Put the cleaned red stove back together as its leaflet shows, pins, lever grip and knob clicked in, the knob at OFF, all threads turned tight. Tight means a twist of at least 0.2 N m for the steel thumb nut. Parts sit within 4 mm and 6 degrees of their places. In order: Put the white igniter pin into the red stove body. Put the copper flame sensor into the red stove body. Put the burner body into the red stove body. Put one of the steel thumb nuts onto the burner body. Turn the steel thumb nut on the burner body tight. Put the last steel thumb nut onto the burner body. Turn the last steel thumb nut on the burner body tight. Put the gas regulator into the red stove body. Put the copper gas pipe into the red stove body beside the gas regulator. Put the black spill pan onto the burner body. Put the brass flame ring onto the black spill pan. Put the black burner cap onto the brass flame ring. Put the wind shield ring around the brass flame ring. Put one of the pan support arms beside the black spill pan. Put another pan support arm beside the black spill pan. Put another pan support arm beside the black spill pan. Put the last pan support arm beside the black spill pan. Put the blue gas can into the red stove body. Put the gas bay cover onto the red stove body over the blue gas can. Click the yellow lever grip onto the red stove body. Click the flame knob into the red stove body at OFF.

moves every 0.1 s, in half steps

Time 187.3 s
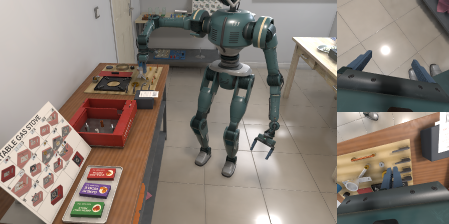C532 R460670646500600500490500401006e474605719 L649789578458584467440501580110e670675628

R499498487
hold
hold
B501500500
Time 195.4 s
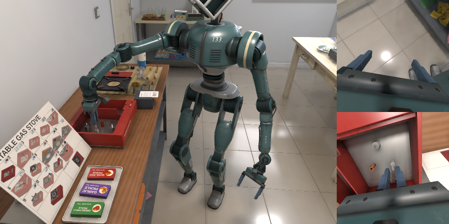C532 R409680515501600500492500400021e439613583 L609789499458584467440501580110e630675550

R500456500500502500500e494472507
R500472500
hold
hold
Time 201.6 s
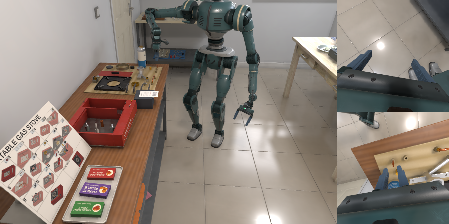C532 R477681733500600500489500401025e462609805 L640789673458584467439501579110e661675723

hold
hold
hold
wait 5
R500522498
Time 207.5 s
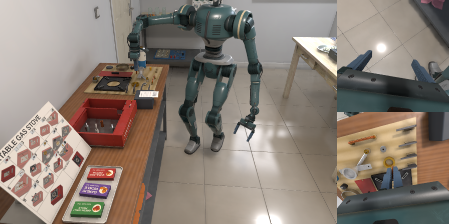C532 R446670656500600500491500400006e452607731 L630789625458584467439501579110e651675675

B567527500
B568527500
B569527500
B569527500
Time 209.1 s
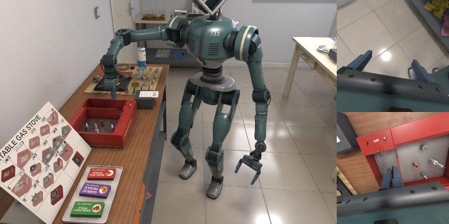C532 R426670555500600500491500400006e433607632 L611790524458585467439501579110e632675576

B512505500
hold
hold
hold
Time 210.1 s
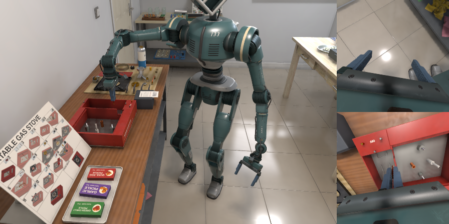C532 R426670553500600500491500400006e432607628 L610789522458584467439501579110e632675573

R458514445
R445530427500498500500
R443542427
R451550439
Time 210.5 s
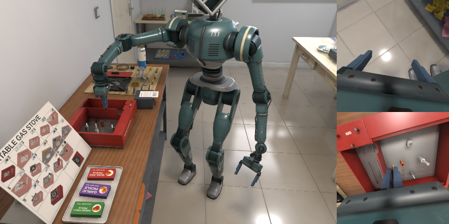C532 R416675540501600500492500400006e437610612 L610789522458584467439501579110e632675573

R466550455
R481532475
hold
hold
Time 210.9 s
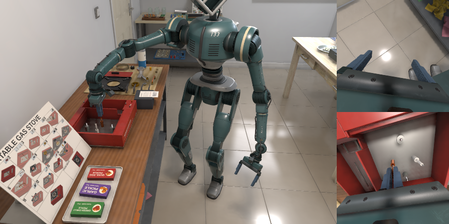C532 R411682534500600500492500400006e442614602 L610789522458584467439501579110e632675573

hold
hold
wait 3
R500498502
hold
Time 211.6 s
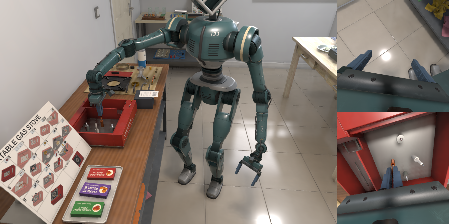C532 R411682534500600500492500400006e442614602 L610789522458584467439501579110e632675573

hold
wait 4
R500510500
R500520500
R500524500500500498500
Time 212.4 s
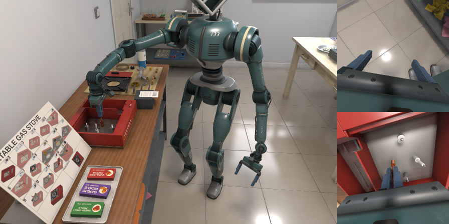C532 R411684534500600500492500400006e442615602 L610789522458584467439501579110e632675573

R500520500
hold
R502504500
hold
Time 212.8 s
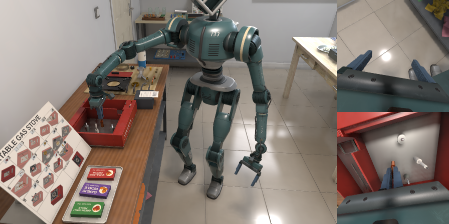C532 R411686534501600500492500400006e443616601 L610789522458584467439501579110e632675573

hold
R500510500
R500520500
R502526500
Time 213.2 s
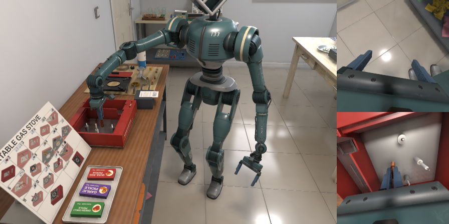C532 R411688534501600500492500400006e443617600 L610789522458584467439501579110e632675573

R502526500
R502526500
hold
hold
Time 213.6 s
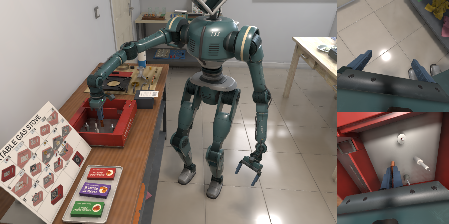C532 R411688534500600500491500400006e444618600 L610789522458584467439501579110e631675573

R502512500
R500500500
R500496500
hold
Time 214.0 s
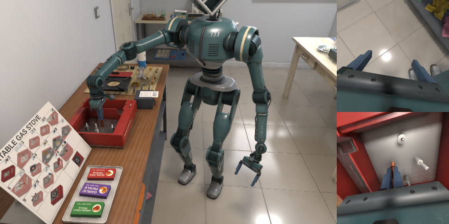C532 R411688534501600500492500400006e443618600 L610790522458584467439501579110e632675573

hold
R502496499500500500510
R502496499500500500509
hold
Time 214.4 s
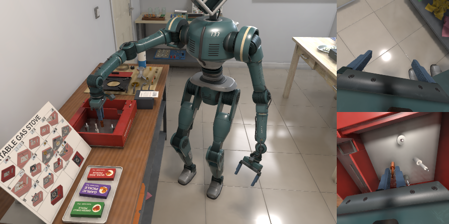C532 R411688534500600500492500400015e443617600 L610789522458584467439501579110e632675573

hold
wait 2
R500482502e493482503
R500462500
R498450500
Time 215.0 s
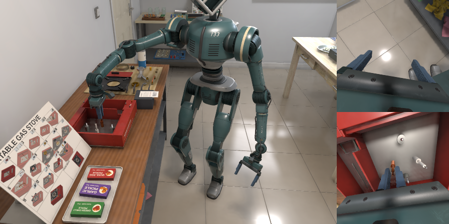C532 R411684534500600500492500400015e442614601 L610789522458584467439501579110e632675573

R501454504
R504460526
R507468549
R509482574
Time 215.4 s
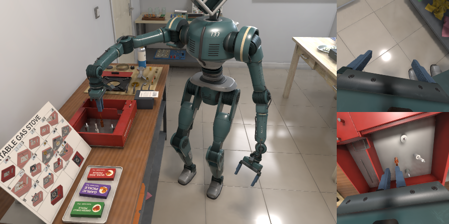C532 R412675539500600500492500400015e438610610 L610789522458584467439501579110e632675573

R514494590500500500540
R516502598500500498540
R514504598500500498540
R514506598500500498540e490490601
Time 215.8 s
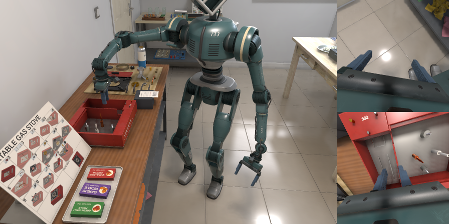C532 R414675559500600500492500400036e432609632 L610789522458584467439501579110e632675573

R514506596500502500540e497488598
R513504583e501488581
R509504566e506496563
R506502536
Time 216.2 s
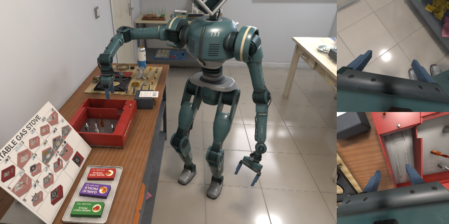C532 R416675575500600499491499400068e432607649 L610789522458584467439501579110e632675573

hold
hold
R500500500
B499500500
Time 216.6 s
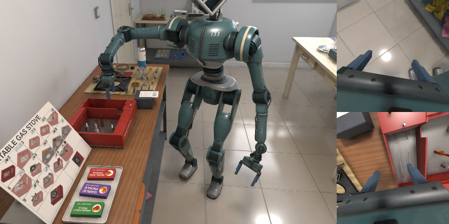C532 R417676578500600500491500400076e432607651 L610789522458584467439501579110e631675573

B493498500
B482496500
B469493500
B456491500
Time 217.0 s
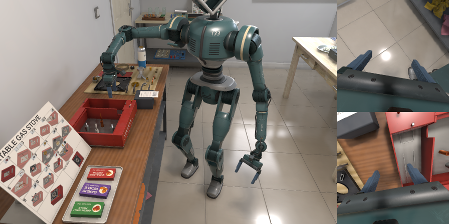C532 R419676584500600500491500400076e435607657 L612790529458585467439501579110e634675579

B447489501
B440487501
B437486500
B437486500
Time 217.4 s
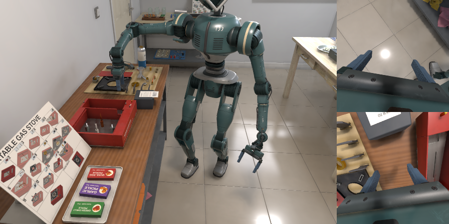C532 R428676607500600500491500400076e443607681 L621790552458585467439501579110e642675602

B440487501
B445488501
B453490500
B464492500
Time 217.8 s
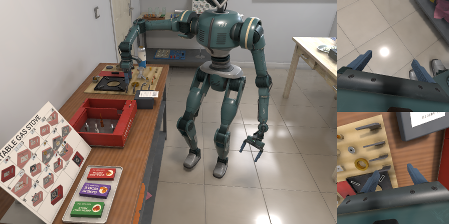C532 R437675630500600499491499400076e452607703 L630789575458584466439501579110e651675625

B475495500
B488498500
hold
hold
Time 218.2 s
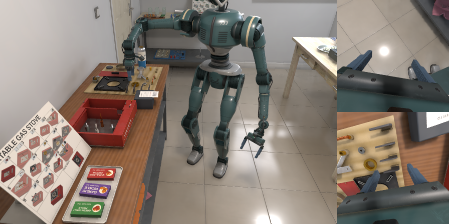C532 R439675636500600500491500400076e454607710 L632789581458584467439501579110e653675632

hold
hold
hold
hold
hold
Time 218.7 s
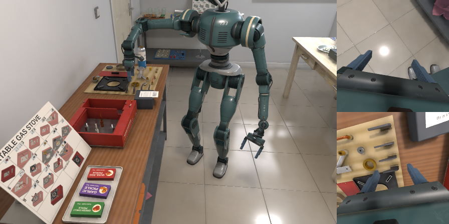C532 R439675636500600500491500400076e454607709 L632789581458584467439501579110e653675631

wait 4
R500500498
hold
hold
hold
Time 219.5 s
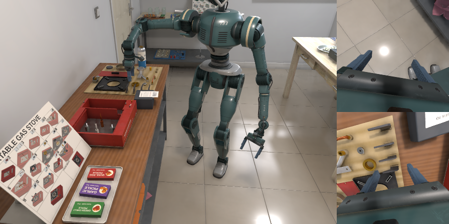C532 R439675636500600500491500400076e454607709 L632789581458584467439501579110e653675631

R503502532
R507502563
R512502587
R512502594
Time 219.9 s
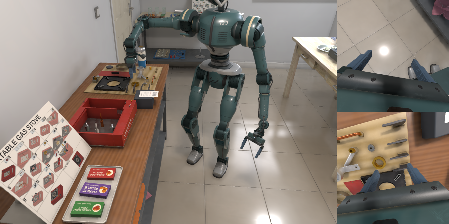C532 R441676649500600500491500400076e456606720 L632789581458584467439501579110e653675631

R512504597
R513504600500502500500
R513504598
R513502598
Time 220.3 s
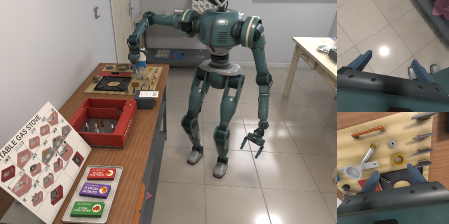C532 R443677668500600499490499400076e464603738 L632789581458584467439501579110e653675631

R513502598502500499500
R513504600e555484569
R513504600e562486566
R512502595500502500500
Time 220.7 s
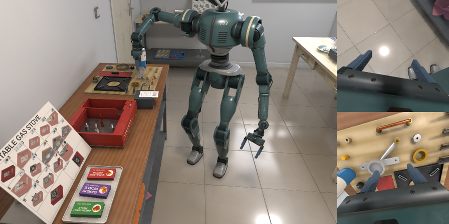C532 R445677691500600500490500400076e476599753 L632789581458584467439501579110e653675631

R511502583
R509502566
R503502538
hold
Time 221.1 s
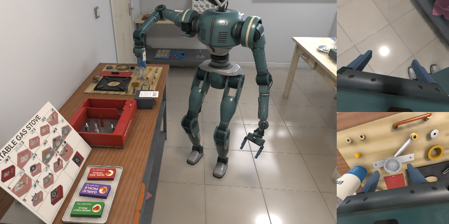C532 R447678702500600500489500401076e486595761 L632789581458584467439501579110e653675631

hold
hold
R500500500
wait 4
R500528502
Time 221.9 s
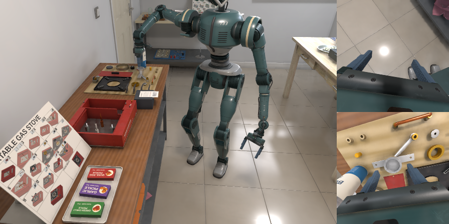C532 R447678702500600500489500401076e486595761 L632789581458584467439501579110e653675631

R500554502
R500558502500500498500
R500542500
R500522500
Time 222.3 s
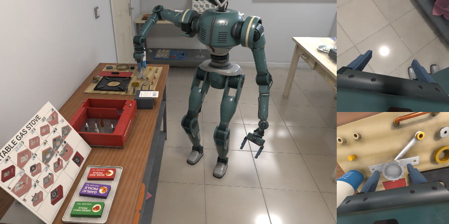C532 R447688703501600500489501401076e482596758 L632789581458584467439501579110e653675631

R500508500
hold
R500500500500500500460
R500498500500500500460
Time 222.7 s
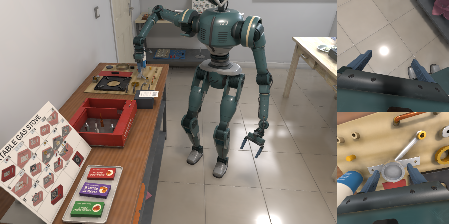C532 R447689703501600500489500401072e482596758 L632789581458584467439501579110e653675631

R500498500500500500460
R500500500500500500460
R500500500500500500490
R500500500500500500490e501506502
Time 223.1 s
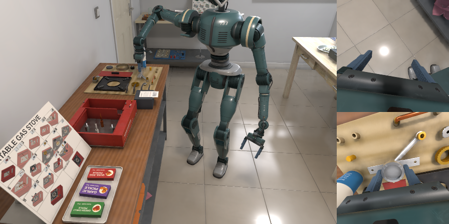C532 R447689703501600500489501401058e482596758 L632789581458584467439501579110e653675631

R500500500500500500490
hold
hold
hold
hold
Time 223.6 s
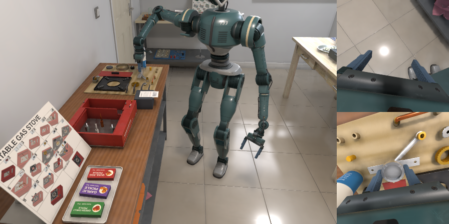C532 R447689703501600501489501401058e482597758 L632789581458584467439501579110e653675631

R498474483500488500500
R496448466500478500500
R493436451498470500500
R493438445498464500500
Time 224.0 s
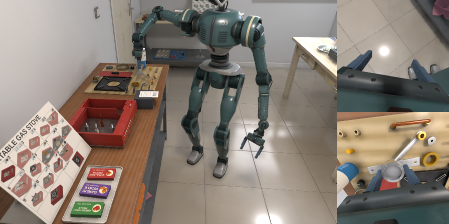C532 R446679695501600500506500400058e481597757 L632789581458584467439501579110e653675631

R491438442500462500500
R491440442500462500500
R494446447500466500500
R495454453500470500500
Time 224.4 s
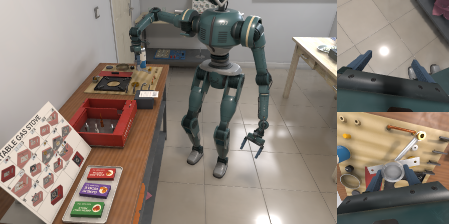C532 R444667684500600501532500405058e475598752 L632789581458584467439501579110e653675631

R496472472500482500500
R498490489
R500498500
hold
B501500500
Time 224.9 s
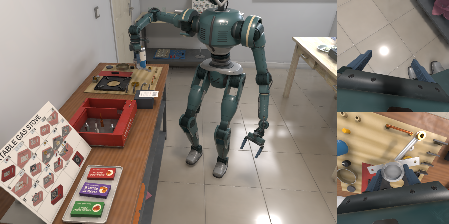C532 R444664681500600500537500407058e473599750 L632789581458584467439501579110e653675631

B506502500
B516504500
B528507500
B539510500
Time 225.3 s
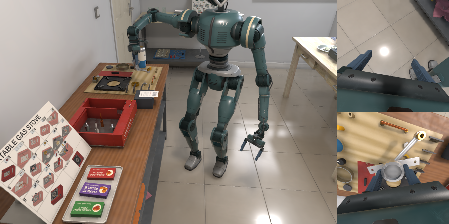C532 R441664674500600500537500407058e472599744 L630789573458584467439501579110e651675625

B549513500
B556515500
B561516500
B564517500
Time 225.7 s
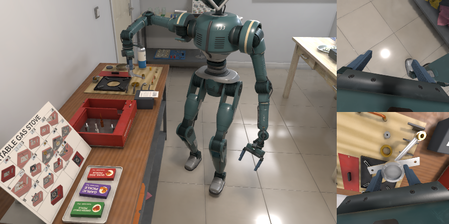C532 R434665650500600500537500407058e464599722 L622789550458584467439501579110e644675603

B565517500
B564517500
B560516500
B555514500
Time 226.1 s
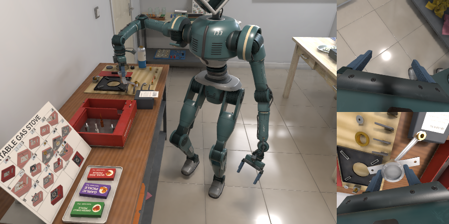C532 R426665624501600501537500407058e456599695 L614790523458585467439501579110e635675576

B547512500
B538510500
B527507500
B515504500
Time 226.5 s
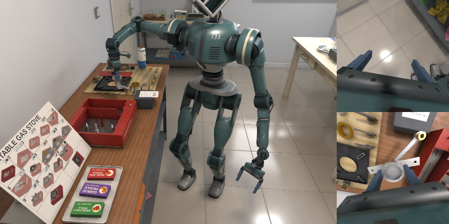C532 R421665609501600501537500407058e450599679 L609790509458585467439501579110e630675559

hold
hold
hold
hold
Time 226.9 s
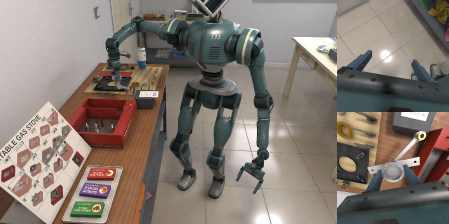C532 R421665609500600500537500407058e450599678 L609789509458584467439501579110e630675558

hold
hold
hold
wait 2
R496496466500488500500
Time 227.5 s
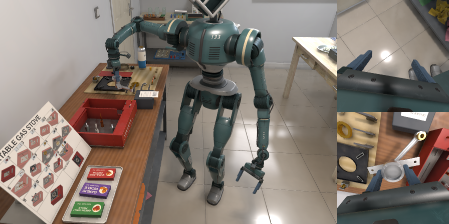C532 R421665609500600500537500407058e450599678 L609789509458584467439501579110e630675558

R490494430500474500500
R486494404500464500500
R485494400500462500500
R487494398500462500500
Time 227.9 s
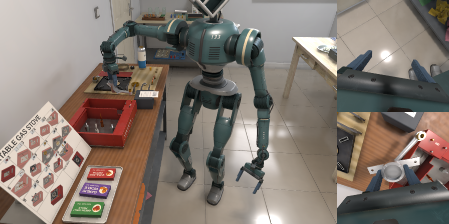C532 R418663589501600501560500420058e440602664 L609789509458584467439501579110e629675558

R487492398498462500500
R486492398498462501500
R486492398500462502500
R486494398500462500500e476504402
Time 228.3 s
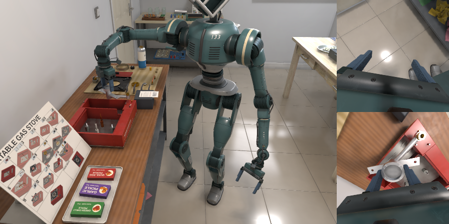C532 R416662570500600500578500437058e432606644 L609789509458584467439501579110e629675558

R486494398500462500500
R486494398498462501500
R487494398498462501500
R486496398500462500500
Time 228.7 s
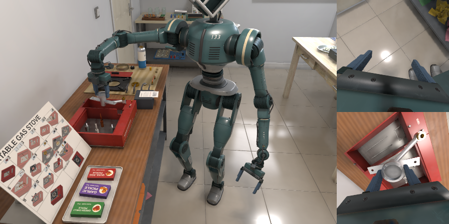C532 R413661549500600500592500461058e430606622 L609789509458584467439501579110e630675558

R485502400500462500500
R488524406500464502500
R489548417498468501500
R491566442500478500500
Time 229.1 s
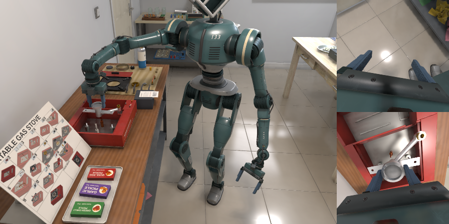C532 R410668527500600500599500488058e434609600 L609790509458585467439501579110e630675558

R493568470500488500500
R497544489
R498516500
hold
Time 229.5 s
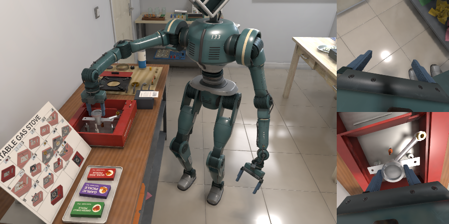C532 R410675525500600500600500492058e437613595 L609789509458584467439501579110e630675558

R500500502
R500500500500500500500
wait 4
R501498502
hold
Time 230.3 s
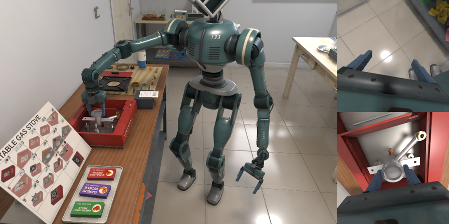C532 R410675525500600500600500492058e437613595 L609789509458584467439501579110e630675558

hold
hold
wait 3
R500512498e501498494
R501524496502498500500
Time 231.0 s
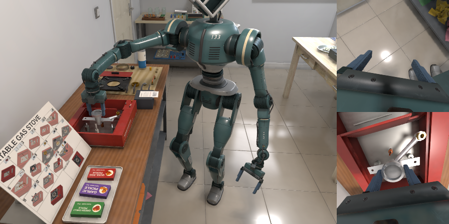C532 R410676525500600500600500492058e437613595 L609789509458584467439501579110e629675558

R500528498
R500524500500498500500
R500520500
R500516500
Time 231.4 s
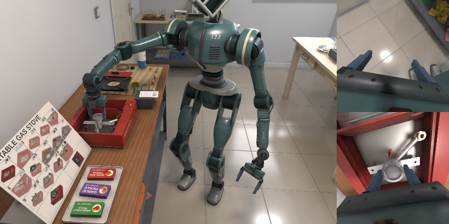C532 R410682524500600500600500493058e438615594 L609789509458584467439501579110e629675558

R500510500
hold
hold
R500506500
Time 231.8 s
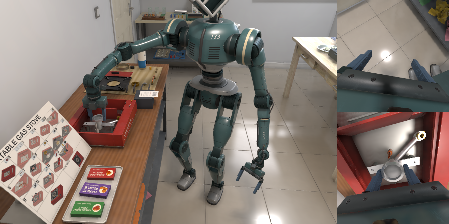C532 R410683524500600500600500493058e438616593 L609789509458584467439501579110e629675558

R500514500
R500518500
R500516500
R500510500
